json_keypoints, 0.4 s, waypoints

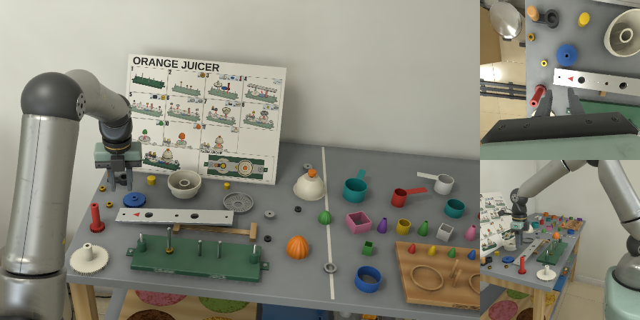R 571 -3 113, -1 0 -100, 21 -98 0, 30. Base. Camera -473 -351 990, 81 4 -59, 9 -99 5
{"arm": {"points": [571.4, -2.9, 232.5, 565.5, 21.8, 112.6, 576.1, -27.1, 112.4]}, "base": [0.0, 0.0, 0.000]}

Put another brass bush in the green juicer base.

{"arm": {"points": [610.8, 47.3, 163.0, 604.9, 71.3, 42.9, 617.8, 23.0, 43.0]}}
